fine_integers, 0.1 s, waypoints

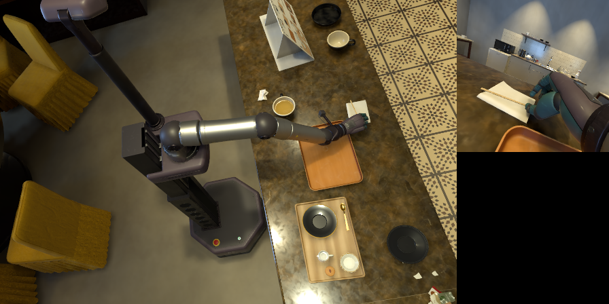R 844 85 24, 52 37 -77, 82 1 57, 8, tips 15 31 124, 16 64 125, 7 44 74, -10 40 65, -21 39 59. Base. Camera 440 -691 1532, -14 44 -89, 97 -13 -21
84391,8542,2377,18530,21172,9977,814,1489,3059,12438,1551,6367,12526,656,4379,7410,-971,4002,6529,-2136,3883,5910,0,0,0

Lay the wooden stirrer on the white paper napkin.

84436,8542,3881,18465,21218,9931,852,1512,2980,12458,1501,6450,12465,651,4344,7388,-974,4024,6529,-2116,3883,5920,0,-15,0
